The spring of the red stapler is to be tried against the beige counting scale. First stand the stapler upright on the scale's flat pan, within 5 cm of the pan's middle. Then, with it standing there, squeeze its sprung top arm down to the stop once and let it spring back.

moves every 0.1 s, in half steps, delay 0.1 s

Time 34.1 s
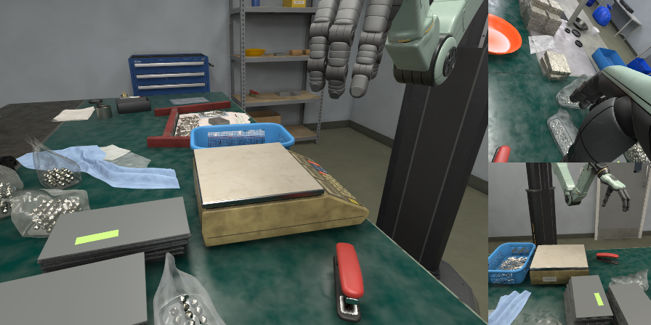C525 R534514345500600500451500413115t519487648i527625649m505626650r484626645e592516414

hold
R502508500500504500500t500503501i500496501m500496500r500496500
R502518502500512500500t500507501i500493501m500493500r500493500
R503534503500520500500t500510501i500490501m500490500r500490500
R507548504500528500500t500511500i500490500m500489500r500489500
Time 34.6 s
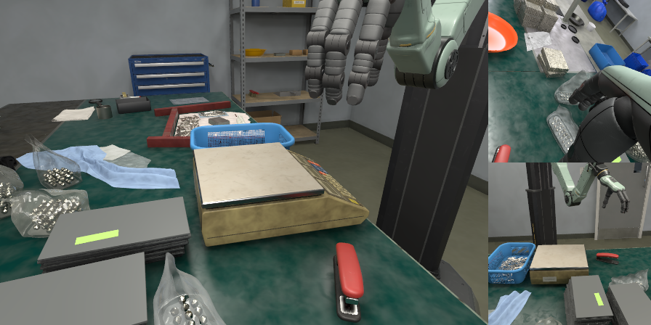C525 R534518346500600500443500418105t520494649i527618650m505619650r484619645e595518415

R509558504500534500500t500511500i500490500m500489500r500489500
R507562504500538500500t500511500i500490500m500489500r500489500
R507562504500538502500t500504500i500499500m500498500r500495500
R507564506502538502500t500515500i500493500m500496500r500495500
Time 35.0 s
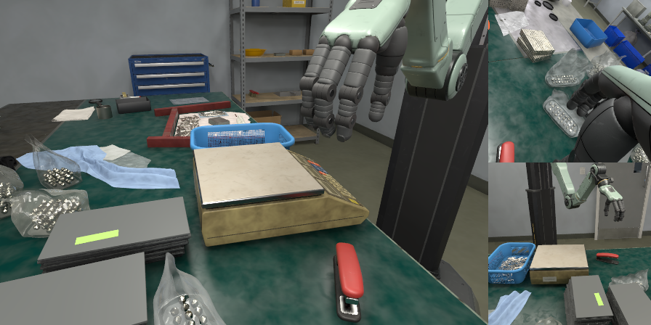C525 R536533347500600500420500439082t520506649i527607650m505608650r484606645e605526418

R507564504500538500500t500501500i500500499r500499500
R507562504500536500500t500502500i500497500m500495500r500498500
R509564506502536500500t500502500i500499500m500498500r500499500
R509564504500538502500t500499500m500498500
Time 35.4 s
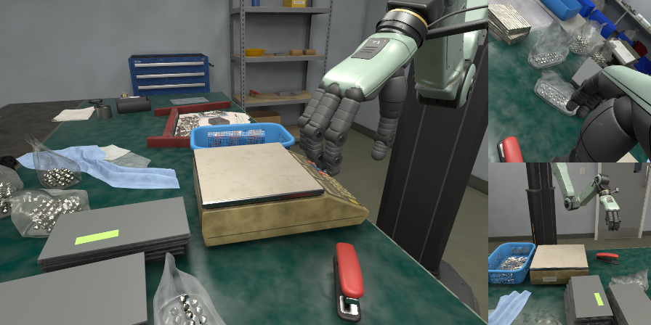C525 R538547348500600500406500465073t520512649i527604650m505604650r484605645e613530420

R507564504500538502500
R507562506500538500500
R507562506500538500500
R507562504500538500500
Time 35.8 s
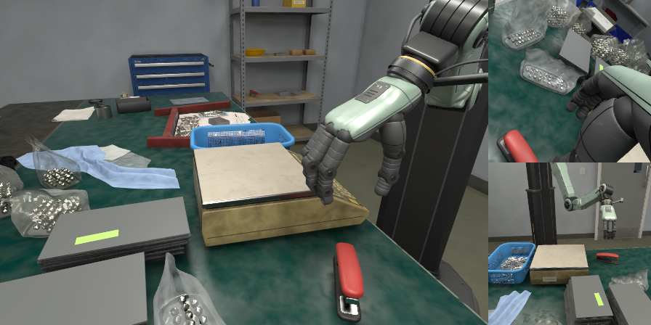C525 R539560349500600500400500490074t519510649i527603650m505603650r484604645e617532421

R507562504502536500500
R507560504502534500500
R505548503500530500500
R503534503500522502500
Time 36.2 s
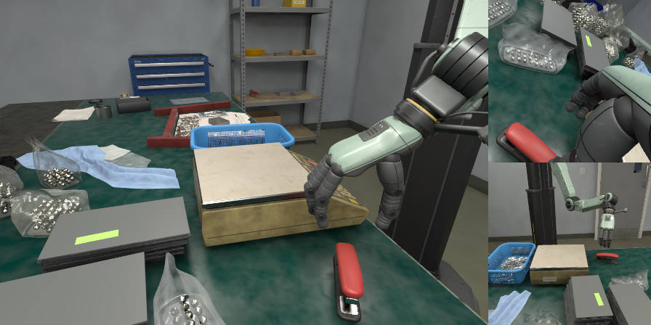C525 R541573350500600500401500517074t519510649i527603650m505603650r484604645e619531419

R502520502500512502500
R502508500500504500500
hold
hold
R500502500t500499500i500501500
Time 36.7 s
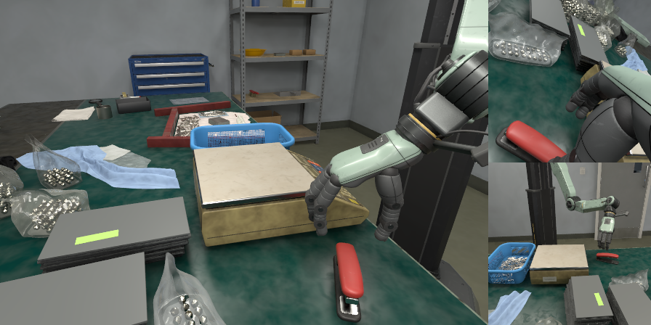C525 R541575350500600500402500522074t519510649i527603650m505603650r484604645e619531418

R501514504t500502500i500497500m500496500r500496500
R502532509t500504500i500496500m500495500r500495500
R502550509m500495500r500495500
R503560507t500504500i500496500m500495500r500495500
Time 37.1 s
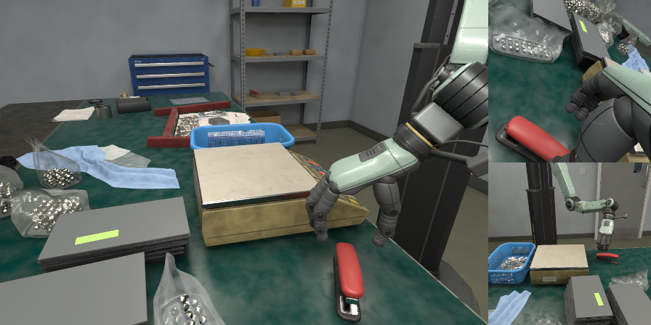C525 R541584351500600500402500522067t519513649i527599650m505598650r484599645e620532420

R503558507t500504500i500496500m500495500r500495500
R502550502i500495500m500495500r500495500
R500540500t500504500i500495500m500495500r500495500
R500530500t500504500i500495500m500495500r500495500
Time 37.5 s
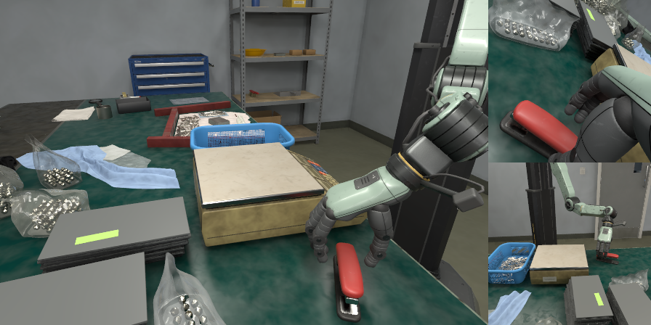C525 R542594352500600500402500522057t520517649i527594650m505592650r484593645e620533420

R500516500t500504500i500495500m500495500r500495500
Rt500504500i500494500m500495500r500495500
Rt500504500i500494500m500495500r500495500
Rt500505500i500494500m500495500r500495500
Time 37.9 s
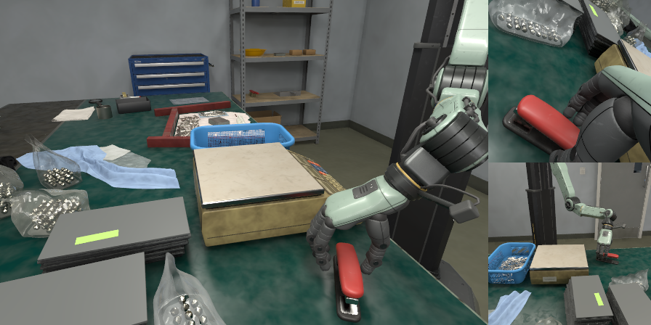C525 R542595352500600500402500522045t520522649i527587650m505586650r484587645e620533420

Rt500505500i500494500m500495500r500495500
Rt500505500i500494500m500495500r500495500
Rt500505500i500494500m500495500r500495500
Rt500500499i500494500m500495500r500495500
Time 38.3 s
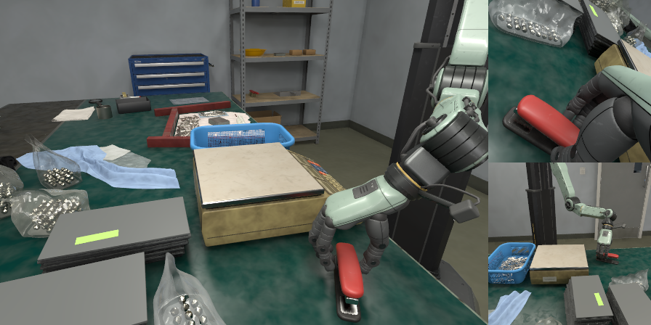C525 R542595352500600500402500522036t520525649i527580650m505580650r484582645e620533420

Ri500494500m500495500r500495500
Rt500499500i500494500m500495500r500495500
Ri500493500m500495500r500495500
Rt500506500i500496499m500499499r500494500
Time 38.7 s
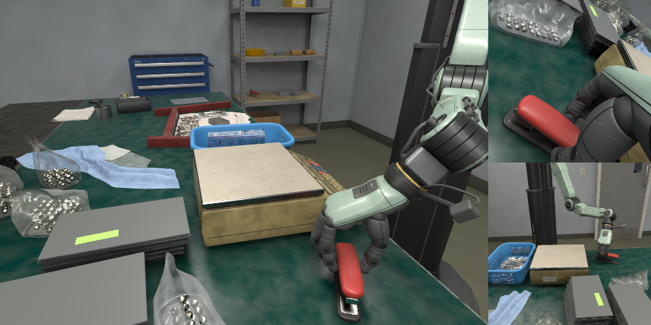C525 R541595352500600500402500522032t519524649i527574651m505576650r484576646e620533420

Rt501518497i500492497m500497498r500494500
Rt502528493i500488495m500495497r500497499
Rt502530491i500486494m500493497r500495498
R500500500t502530491i499483494m500491497r500494498
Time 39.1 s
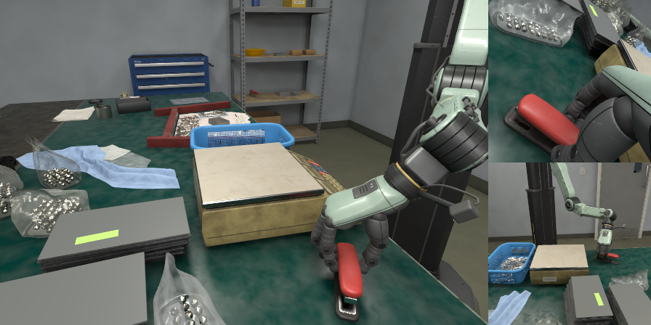C525 R542596352500600500402500522028t521527648i527573650m505575649r484574646e620533421

R500496500t501529492r500495498
R500482500
R500462500
R500438500
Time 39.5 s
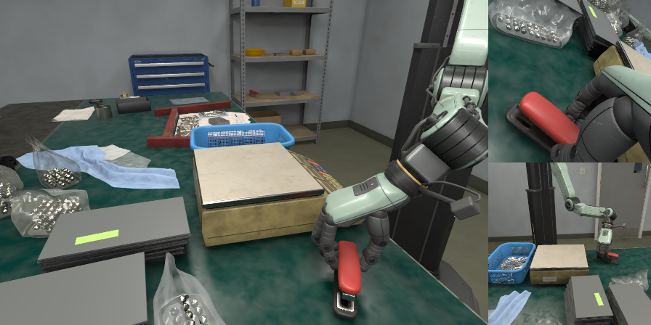C525 R542590352500600500402500522027t521527649i526573650m505574649r483572645e620533421

R500418500
R497404503
R492398509
R483402523
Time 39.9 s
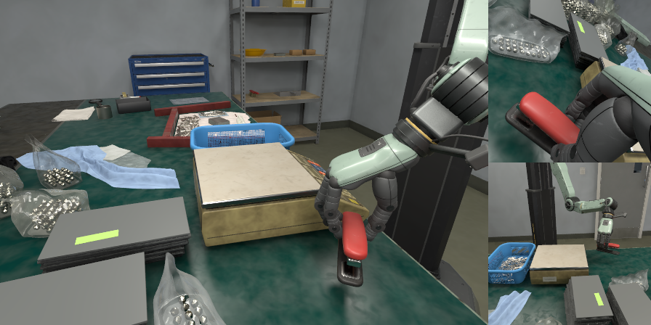C525 R541572353499600500402499522027t521527649i526573650m505574649r483572645e619532420

R473412541t499529492r501497499
R463430560
R452452574
R446474582
